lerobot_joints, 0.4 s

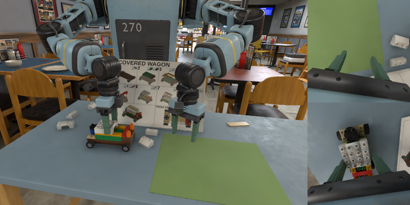R joints 79 16 -90 78 -113 78 -24, 477 -60 75, 0 0 -100, -100 4 0, 69. L joints 89 33 -108 84 -102 63 -158, 489 201 66, 1 0 -100, -55 -83 0, 65. Torso joints 485. Base. Camera 1044 137 401, -92 -7 -37, -9 100 2
{"right_j1.pos": 78.5, "right_j2.pos": 16.3, "right_j3.pos": -89.9, "right_j4.pos": 77.9, "right_j5.pos": -113.4, "right_j6.pos": 77.6, "right_j7.pos": -23.7, "right_grip.pos": 62, "left_j1.pos": 89.4, "left_j2.pos": 32.9, "left_j3.pos": -107.5, "left_j4.pos": 83.9, "left_j5.pos": -101.9, "left_j6.pos": 62.8, "left_j7.pos": -157.7, "left_grip.pos": 59, "t1.pos": 485.3, "forward.pos": 0.0, "left.pos": 0.0, "turn_left.pos": 0.0}

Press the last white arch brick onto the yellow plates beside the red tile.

{"right_j1.pos": 78.4, "right_j2.pos": 16.4, "right_j3.pos": -90.0, "right_j4.pos": 77.9, "right_j5.pos": -113.5, "right_j6.pos": 77.5, "right_j7.pos": -23.7, "right_grip.pos": 72, "left_j1.pos": 89.5, "left_j2.pos": 32.9, "left_j3.pos": -107.5, "left_j4.pos": 83.8, "left_j5.pos": -101.9, "left_j6.pos": 62.9, "left_j7.pos": -157.8, "left_grip.pos": 59, "t1.pos": 485.5, "forward.pos": 0.0, "left.pos": 0.0, "turn_left.pos": 0.0}
